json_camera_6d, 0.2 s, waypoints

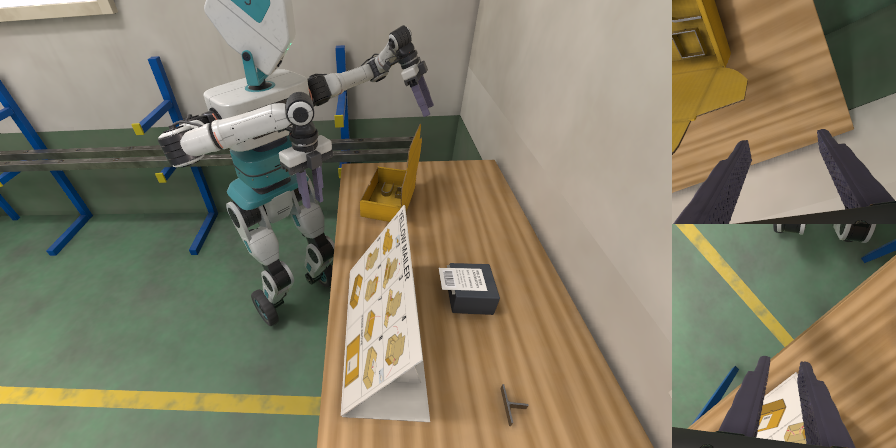R -64 -67 955, 7 75 65, 79 -44 42, 31. L 339 -427 1274, 48 76 44, 35 -62 70, 72. Base. Camera 820, -7 -75 -65
{"right": {"position": [-0.064, -0.067, 0.955], "rotation": [-0.606, -0.489, 0.627, 0.792, -0.439, 0.423], "gripper": 0.031}, "left": {"position": [0.339, -0.427, 1.274], "rotation": [-0.805, 0.176, 0.567, 0.354, -0.625, 0.696], "gripper": 0.072}, "base": [0.000, 0.000, 0.000]}

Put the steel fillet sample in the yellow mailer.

{"right": {"position": [-0.064, -0.066, 0.955], "rotation": [-0.606, -0.489, 0.627, 0.792, -0.440, 0.423], "gripper": 0.031}, "left": {"position": [0.379, -0.433, 1.227], "rotation": [-0.801, 0.183, 0.570, 0.348, -0.632, 0.692], "gripper": 0.072}, "base": [0.000, 0.000, 0.000]}
